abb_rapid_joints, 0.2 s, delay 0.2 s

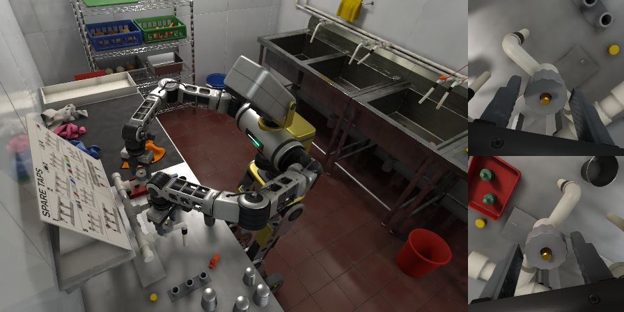R joints 100 37 -99 86 -82 88 3, 505 -188 226, 0 0 -100, -71 71 0, 56. L joints 104 20 -106 79 -74 82 -1, 503 82 225, -1 1 -100, 84 54 0, 56. Torso joints 428. Base. Camera 643 662 1095, -41 -61 -68, -86 51 7
T_ROB_R: MoveAbsJ [100.2,37.3,-99.2,85.5,-81.6,87.6,2.5], vmax, fine, tool0;
T_ROB_R: g_MoveTo 56.0;
T_ROB_L: MoveAbsJ [104.4,20.3,-106.1,79.3,-74.4,82.5,-1.4], vmax, fine, tool0;
T_ROB_L: g_MoveTo 56.2;
Set_torso [428.5];
Set_base [0.0,0.0,0.0];

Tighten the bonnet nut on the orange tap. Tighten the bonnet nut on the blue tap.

T_ROB_R: MoveAbsJ [98.2,37.5,-96.1,85.5,-83.4,89.4,-52.5], vmax, fine, tool0;
T_ROB_L: MoveAbsJ [106.9,19.6,-109.8,79.3,-71.4,80.1,53.6], vmax, fine, tool0;
